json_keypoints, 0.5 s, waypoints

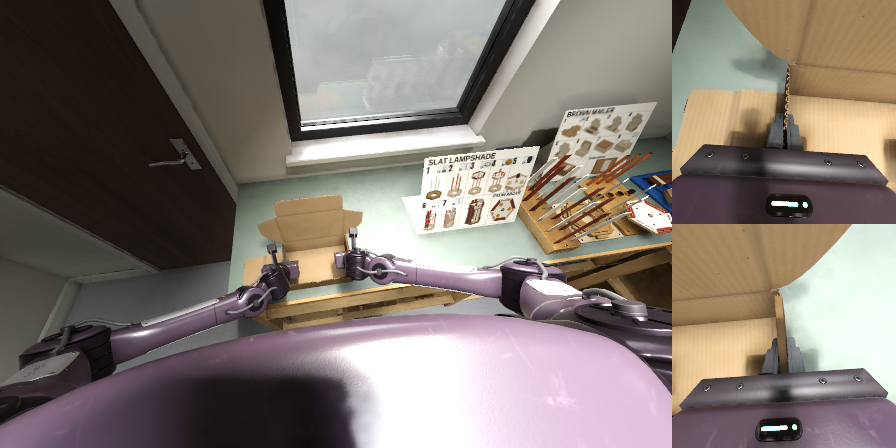R 450 -100 35, 54 0 -84, 0 -100 0, 8. L 450 129 28, 62 1 -79, 1 -100 0, 3. Base. Head -8 58. Camera 120 -9 789, 52 -7 -85, -14 -99 0
{"right": {"points": [384.9, -100.0, 136.4, 449.7, -85.9, 35.4, 449.7, -114.4, 35.4]}, "left": {"points": [375.7, 128.1, 122.8, 449.8, 117.5, 28.3, 449.6, 140.1, 28.4]}, "base": [0.0, 0.0, 0.000], "head": [-0.140, 1.013]}

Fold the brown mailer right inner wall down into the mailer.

{"right": {"points": [386.2, -98.3, 116.0, 451.4, -84.9, 15.1, 451.1, -113.2, 15.1]}, "left": {"points": [375.2, 126.6, 122.3, 449.2, 116.5, 27.9, 449.2, 136.5, 27.8]}}
